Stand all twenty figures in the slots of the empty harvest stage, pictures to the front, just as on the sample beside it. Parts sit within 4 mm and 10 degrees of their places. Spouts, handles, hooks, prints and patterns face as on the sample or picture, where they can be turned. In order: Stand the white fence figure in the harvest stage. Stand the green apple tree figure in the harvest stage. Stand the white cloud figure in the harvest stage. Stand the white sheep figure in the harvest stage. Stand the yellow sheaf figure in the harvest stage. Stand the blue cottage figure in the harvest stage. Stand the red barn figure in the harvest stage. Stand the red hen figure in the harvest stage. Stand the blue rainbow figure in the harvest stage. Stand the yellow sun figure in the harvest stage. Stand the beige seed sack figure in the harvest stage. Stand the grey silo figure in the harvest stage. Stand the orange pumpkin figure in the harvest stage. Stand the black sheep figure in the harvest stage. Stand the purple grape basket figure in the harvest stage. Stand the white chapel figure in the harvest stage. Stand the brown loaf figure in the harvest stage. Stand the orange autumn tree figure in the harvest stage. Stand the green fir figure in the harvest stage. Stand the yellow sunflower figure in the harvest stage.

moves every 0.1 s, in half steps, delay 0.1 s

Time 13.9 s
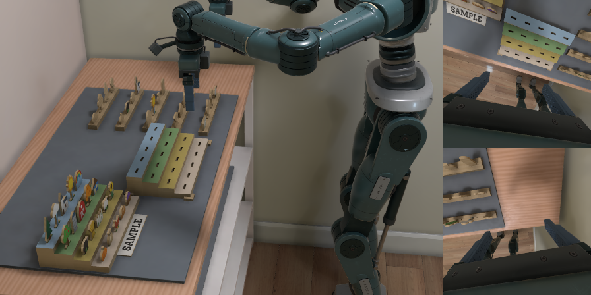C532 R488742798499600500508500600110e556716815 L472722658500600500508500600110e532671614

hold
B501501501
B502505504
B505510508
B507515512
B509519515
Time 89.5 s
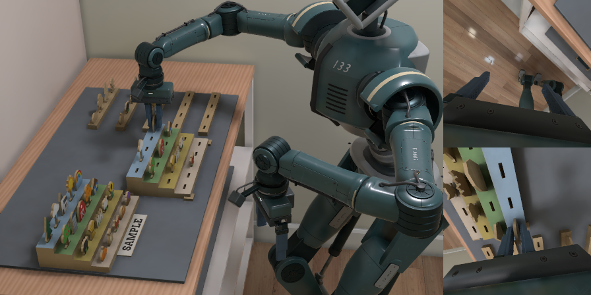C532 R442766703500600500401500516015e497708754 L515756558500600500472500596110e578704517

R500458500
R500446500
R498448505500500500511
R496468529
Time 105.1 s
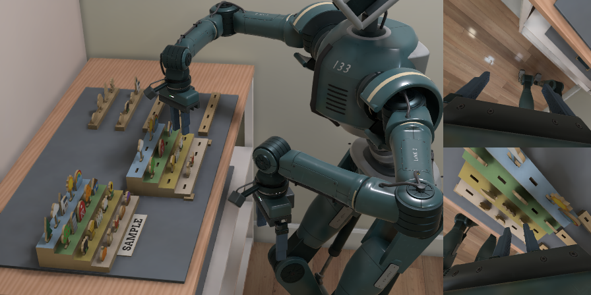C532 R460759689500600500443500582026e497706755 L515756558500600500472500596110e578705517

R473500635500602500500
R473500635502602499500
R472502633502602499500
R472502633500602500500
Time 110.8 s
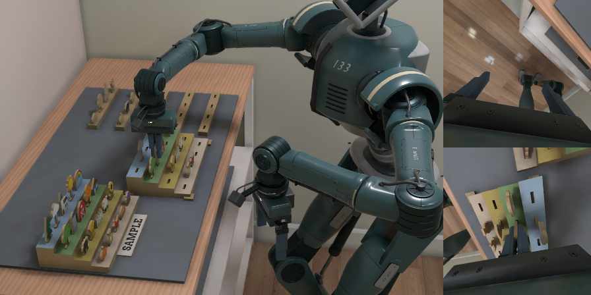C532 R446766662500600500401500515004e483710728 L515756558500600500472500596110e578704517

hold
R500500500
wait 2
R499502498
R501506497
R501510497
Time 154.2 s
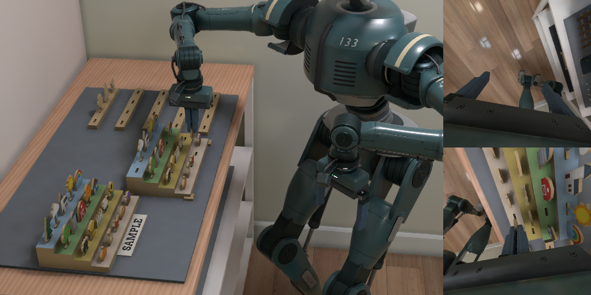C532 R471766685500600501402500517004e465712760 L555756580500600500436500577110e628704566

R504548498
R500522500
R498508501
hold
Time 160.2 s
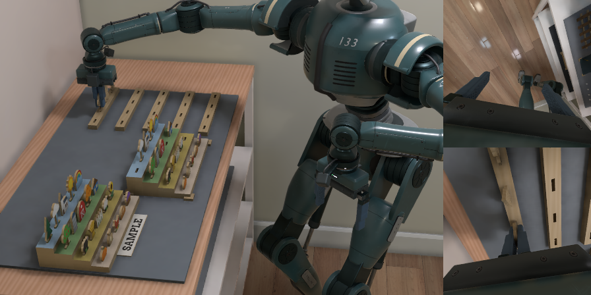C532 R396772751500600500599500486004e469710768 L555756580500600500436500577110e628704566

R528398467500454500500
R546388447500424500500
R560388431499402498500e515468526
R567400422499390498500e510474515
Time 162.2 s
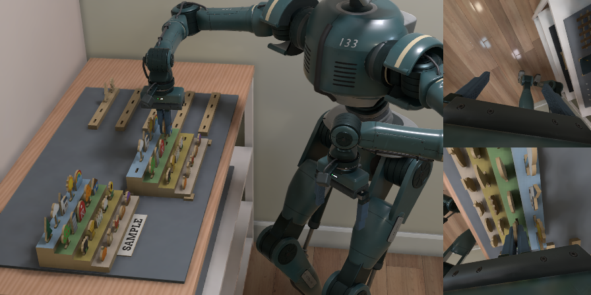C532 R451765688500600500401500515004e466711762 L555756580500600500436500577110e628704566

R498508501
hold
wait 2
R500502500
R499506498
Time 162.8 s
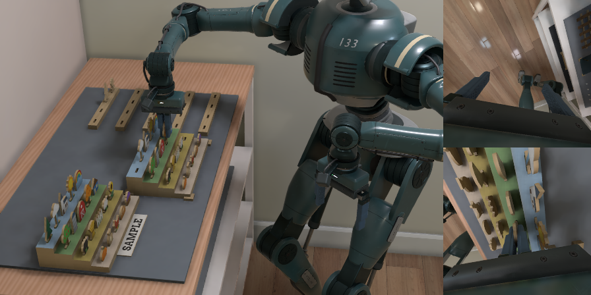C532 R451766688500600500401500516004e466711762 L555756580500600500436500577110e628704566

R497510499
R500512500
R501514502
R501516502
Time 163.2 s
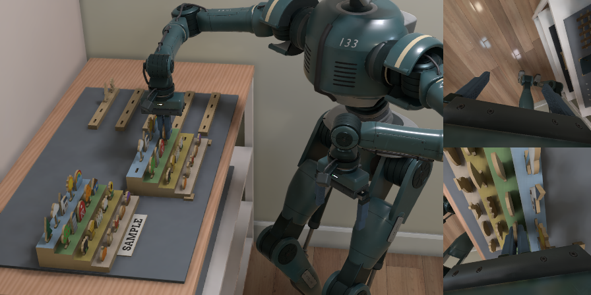C532 R451768688500600500401500516004e466712762 L555756580500600500436500577110e628704566

hold
R500502500
hold
hold
R500502500502500499511
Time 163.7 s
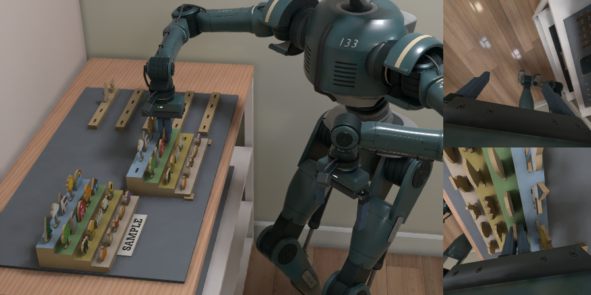C532 R451769688500600500401500516004e466712762 L555756580500600500436500577110e628704566

hold
R499502498500500500500
hold
R500488500
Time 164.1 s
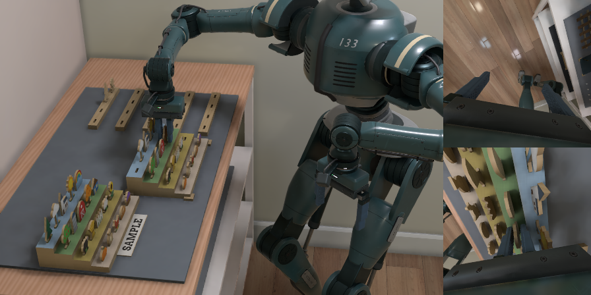C532 R451770688500600500401500516015e466712761 L555756580500600500436500577110e628704566

R500468500
R498438501
R500410500
R496406506500508500500
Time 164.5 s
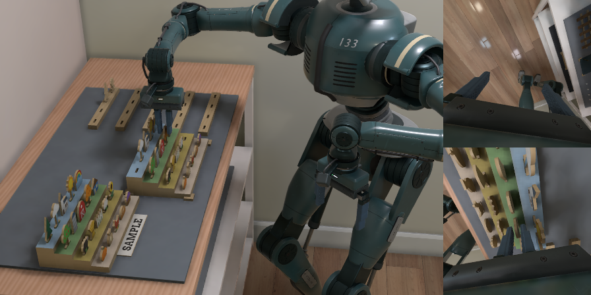C532 R450755688500600500401500516015e466709762 L555756580500600500436500577110e628704566

R489426519500522500500
R472456540500546500511
R454482566500576500500
R442496587502598499500e529478557
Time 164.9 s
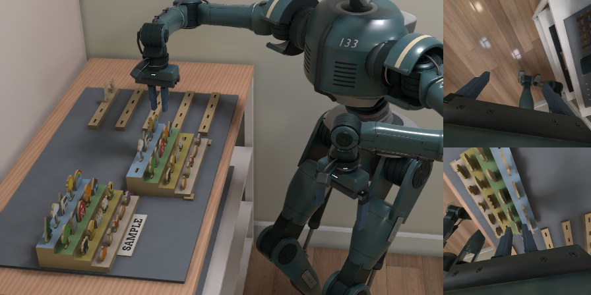C532 R443747699500600500417500555026e468705767 L555756580500600500436500577110e628704566

R436502599502610499500
R434500600500614500500
R434502600500616500500
R434500600501616502500
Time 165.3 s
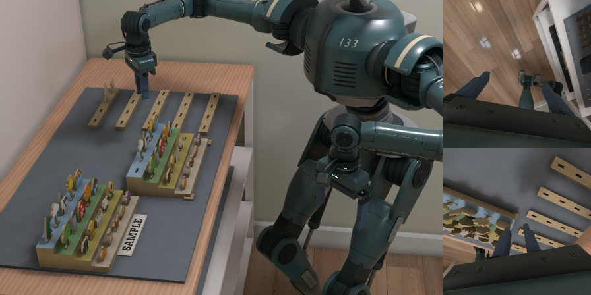C532 R431747717501600500475501597026e475702778 L555756580500600500436500577110e628704566

R434500600501616502500
R434500600501616502500
R433500601503616501500
R433504601502614499500
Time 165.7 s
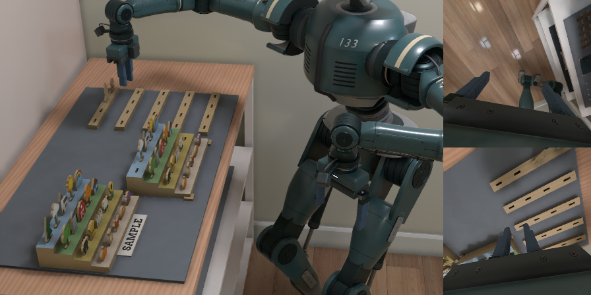C532 R417747739500600500557500582026e478701782 L555756580500600500436500577110e628704566

R434514600500614500500
R437532596501612502500
R440558593503606501500
R450566577503588501500
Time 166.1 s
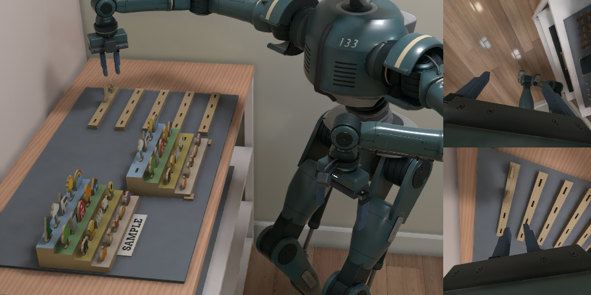C532 R404753760501600499599499514026e476703779 L555756580500600500436500577110e628704566

R465556552501560502500e483508479
R480534527501534502500
R491516509
hold
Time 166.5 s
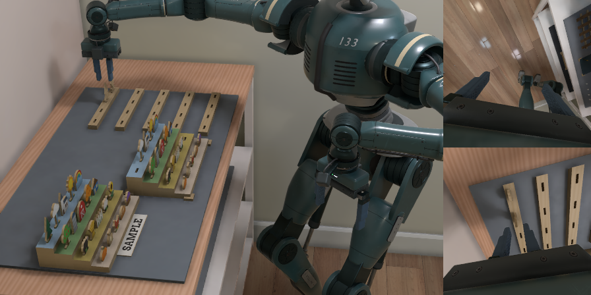C532 R399762767500600499599500484026e473704775 L555756580500600500436500577110e628704566

hold
hold
hold
R500528500
R500556500
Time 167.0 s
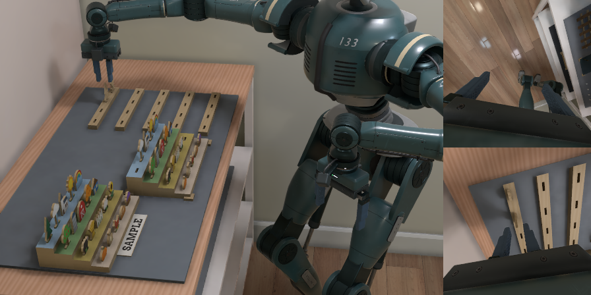C532 R399762767500600500599500484026e473705775 L555756580500600500436500577110e628704566

R500566500
R499556498500500500489
R499538498
R500522500500500500480
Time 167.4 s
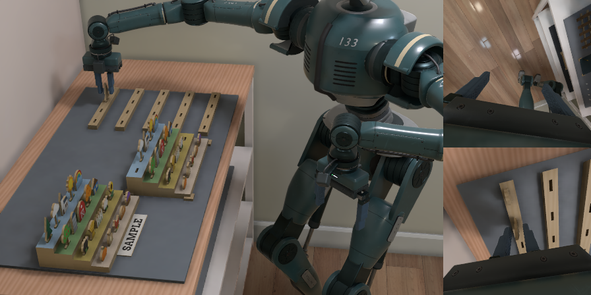C532 R399775767500600500599500484016e472708773 L555756580500600500436500577110e628704566

hold
hold
hold
R500496500
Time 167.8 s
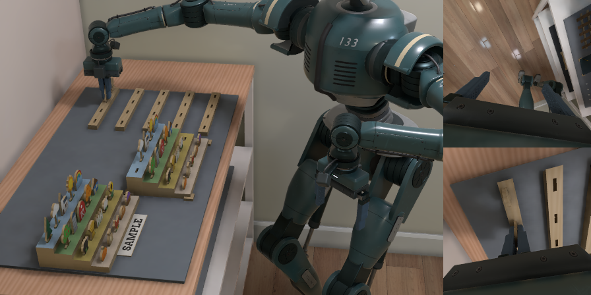C532 R399777767500600500599500484004e472709773 L555756580500600500436500577110e628704566

R499480498
R501456493500496500500
R509424473500480500500
R517398448500458500500
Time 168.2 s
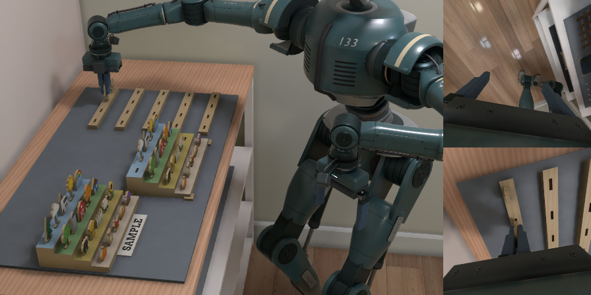C532 R399768765500600500600500490004e473706775 L555756580500600500436500577110e628704566

R525388413500434500500
R533394387499414498500
R537420374499402498500
R540448370499400498500
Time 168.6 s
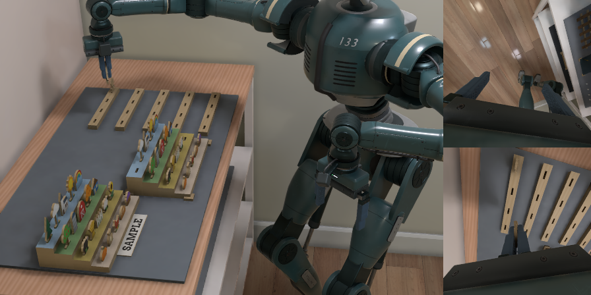C532 R407745740500600500584500555004e473703775 L555756580500600500436500577110e628704566

R539476368499400498500e477498466
R538492367499398498500
R539500368499398498500
R540502370499400498500
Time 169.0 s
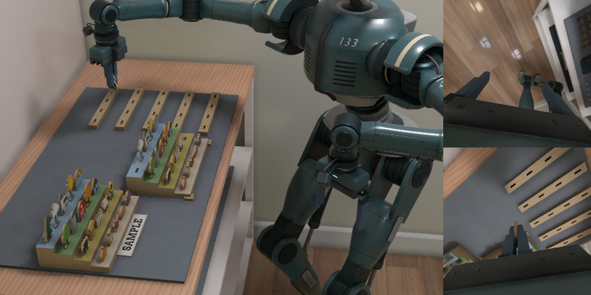C532 R414743715500600500533500595004e467703766 L555756580500600500436500577110e628704566

R540502370497400499500
R539500368498400501500
R540500370500400500500e474502417
R538502371500398500500e477498409
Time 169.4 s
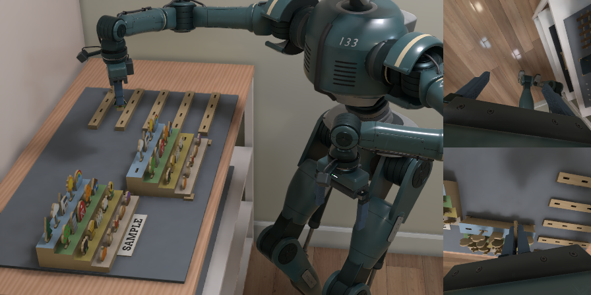C532 R423743687500600500461500592004e461705750 L555756580500600500436500577110e628704566

R538500371499398498500e481498400
R539500373499400498500e489494401
R536500381498408501500e495496401
R531504397498420501500e502496415
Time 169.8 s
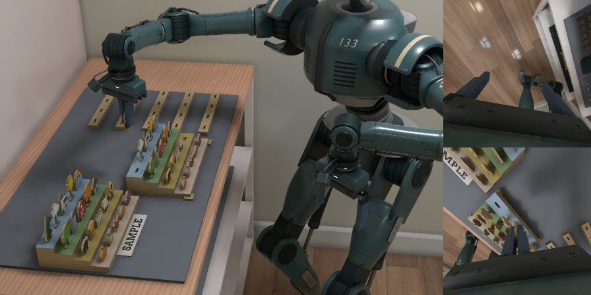C532 R431743661500600501410500543004e458704728 L555756580500600500436500577110e628704566

R522520430498446501500e504504443
R511540462498470501500
R504566485500486500500
R501584497
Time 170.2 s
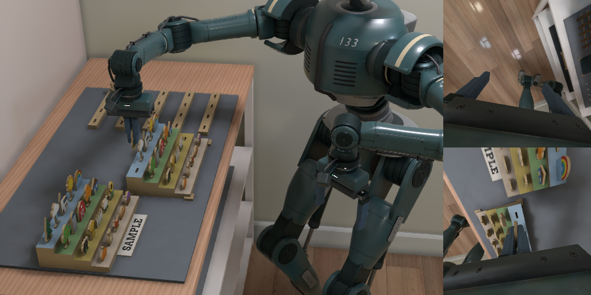C532 R434751650500600500401500516004e459707720 L555756580500600500436500577110e628704566

R500572500
R501548502
R500522500
R498508501
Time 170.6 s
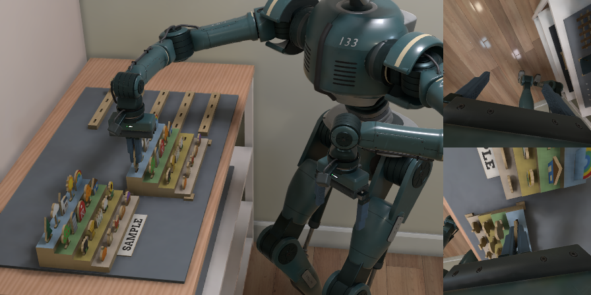C532 R434762650500600500401500516004e460712720 L555756580500600500436500577110e628704566

hold
hold
hold
R500504500
R500508500
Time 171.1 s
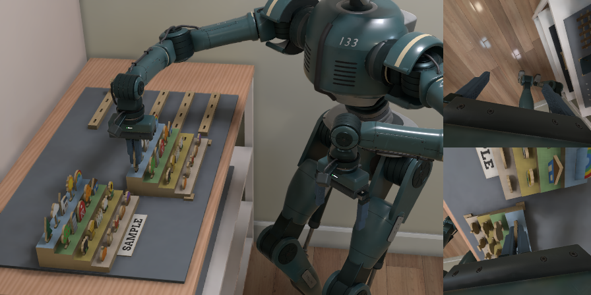C532 R434763650500600500401500516004e460712720 L555756580500600500436500577110e628704566

R500510500
R500512500
R500514500
R500514500
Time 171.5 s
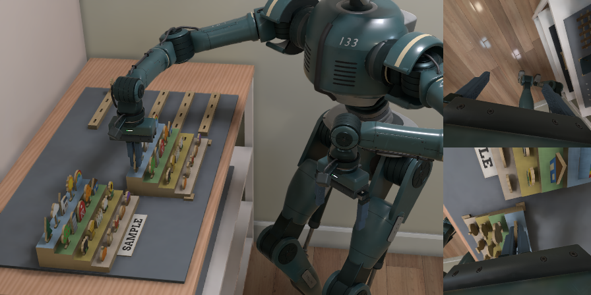C532 R434765650500600501401500516004e460713720 L555756580500600500436500577110e628704566

hold
hold
R500504500500500500511
hold
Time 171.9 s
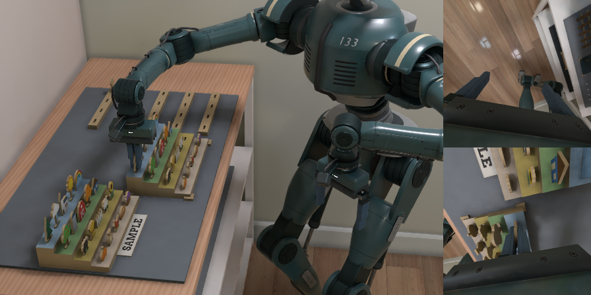C532 R434766650500600500401500516009e460714721 L555756580500600500436500577110e628704566

hold
hold
R500496500
R500478500
R500454500
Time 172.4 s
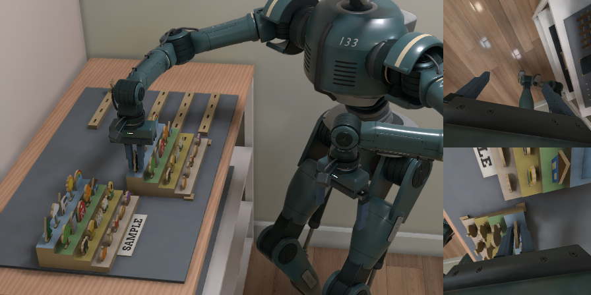C532 R434766650500600500401500516015e460713721 L555756580500600500436500577110e628704566

R498426501
R498412505499504498500e494458501
R492432526500518500500e493466519
R488462554500536500511e495484549
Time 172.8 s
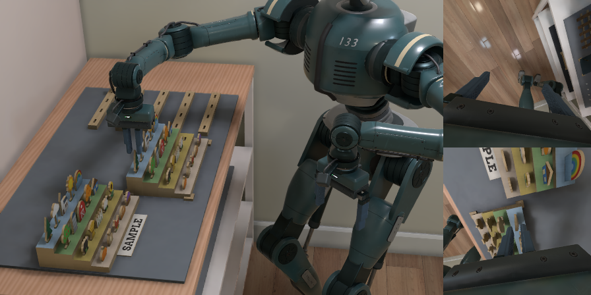C532 R433749652500600500402500521015e459706722 L555756580500600500436500577110e628704566

R478486588500560500500e497498577
R472496613500578500500e503502598
R468502628502586499500e510504606
R468502633500588500500e518500607
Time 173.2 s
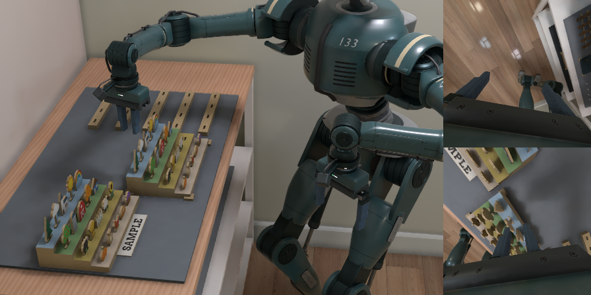C532 R429747671500600500420500560026e459706741 L555756580500600500436500577110e628704566

R468500633500590500500e525496603
R469500630500590500500e529492595
R468500633502590499500
R468500633502590499500
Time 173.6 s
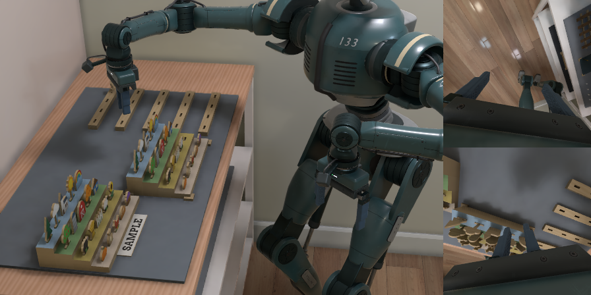C532 R422747699500600500474500597026e466705762 L555756580500600500436500577110e628704566

R467500631500590500500
R467500631500592500500
R468500633500590500500
R468500633500590500500
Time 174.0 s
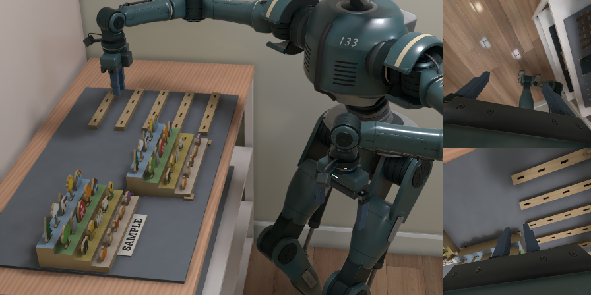C532 R415747727500600500540500592026e473703776 L555756580500600500436500577110e628704566

R468500633502590499500
R467502631502590499500
R467518631501590502500
R469538630501588502500
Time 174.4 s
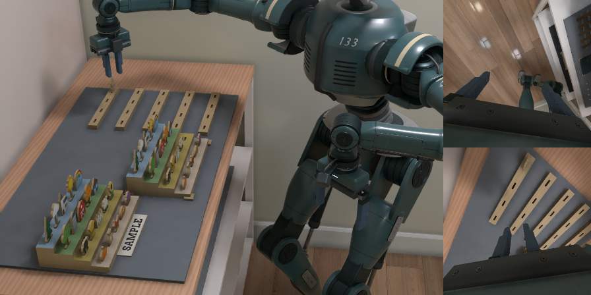C532 R408748755500600499588500547026e478701782 L555756580500600500436500577110e628704566

R472564622502582499500
R475580605502570499500
R481570571503548501500
R488548541501528502500
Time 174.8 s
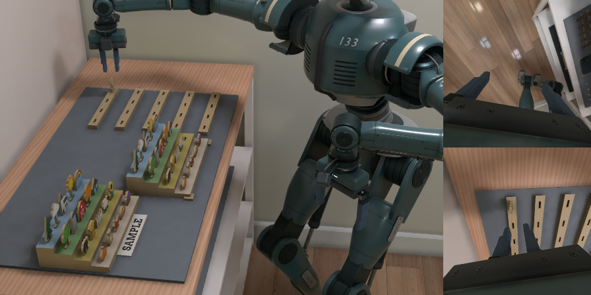C532 R402761780501600499600499492026e477704780 L555756580500600500436500577110e628704566

R494524516501512502500
R498510505
hold
hold
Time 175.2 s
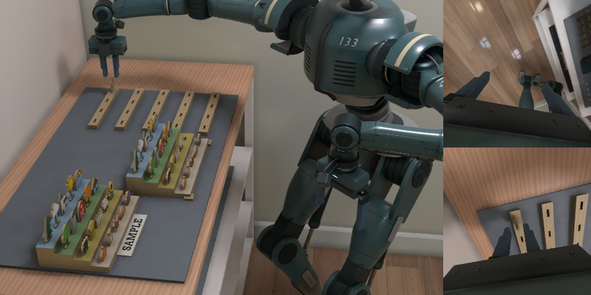C532 R401766783500600500599500484026e476705779 L555756580500600500436500577110e628704566

R499500498
hold
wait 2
R500520500
R500540500
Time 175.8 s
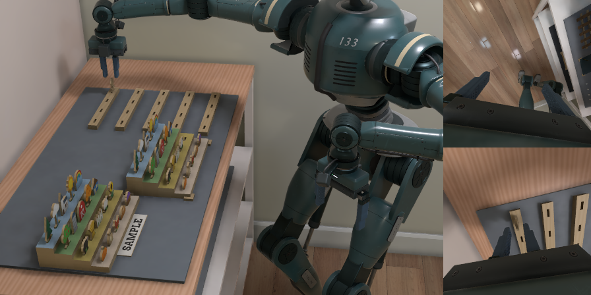C532 R401766783500600500599500484026e476705779 L555756580500600500436500577110e628704566

R500546500
R498540501500500500489
R500526500
R500516500500500500478
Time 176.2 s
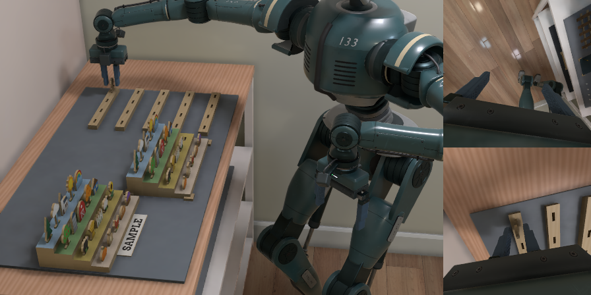C532 R401775783500600500599500484018e475708777 L555756580500600500436500577110e628704566

hold
hold
hold
R500496500
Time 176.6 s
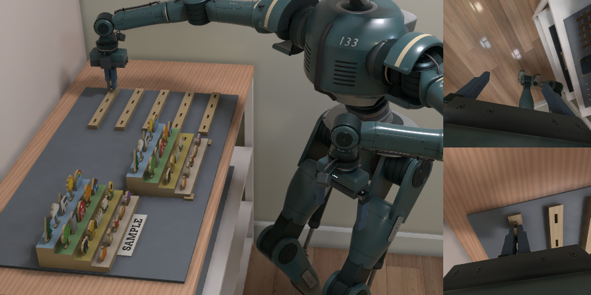C532 R401777783500600500599500484005e475708777 L555756580500600500436500577110e628704566

R500480500
R505456496500494500500
R516424477500476500500
R532402456500454500500
